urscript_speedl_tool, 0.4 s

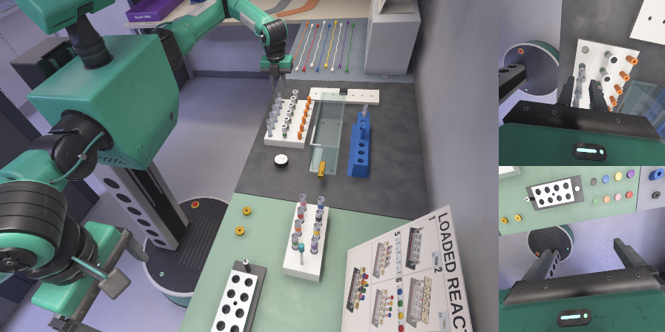R -268 427 149, 0 100 0, -28 0 -96, 110. L 20 619 954, 0 100 0, 96 0 -29, 27. Base. Camera 748, -11 74 67, 99 15 0

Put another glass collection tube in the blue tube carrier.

speedl(in_tool([0.000, 0.000, 0.000, 0.00, 0.00, 0.00]), a=5) # right
rq_move(0) # right
speedl(in_tool([0.000, -0.001, 0.074, 0.00, 0.00, 0.00]), a=5) # left
rq_move(192) # left
set_base([0.000, 0.000, 0.000])
